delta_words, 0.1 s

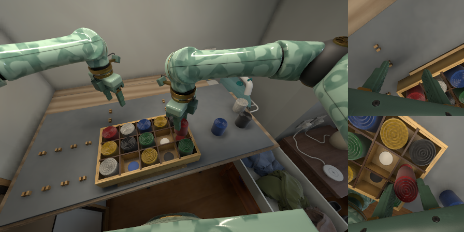R 24 365 281, 0 100 -1, 49 0 87, 41. L -239 361 393, 0 100 0, 87 0 -49, 63. Base. Camera 492, 0 76 65, 100 0 0

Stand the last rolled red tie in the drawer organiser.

R down 27 tipaway 0 close 6 B500500500
